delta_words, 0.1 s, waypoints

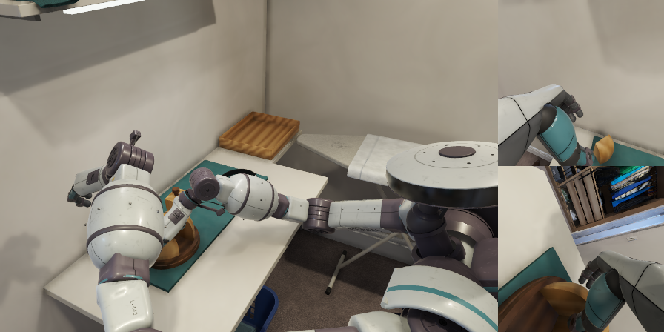R -299 840 920, -55 79 27, -45 0 -89, 68, tips 22 13 153, 30 101 155, 5 101 154. L -404 612 852, -8 86 51, 99 3 11, 70, tips 21 -13 153, 30 -103 154, 5 -103 155. Base. Camera 936, 0 52 86, 100 1 0

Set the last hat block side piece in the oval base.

R right 12 up 67 away 18 tipaway 0 open 1t500500500i500501500m500501500 L left 20 down 57 away 46 tipnear 11 ccw 6 tipleft 1 close 1t500500500i500500500m500500500 B500500500
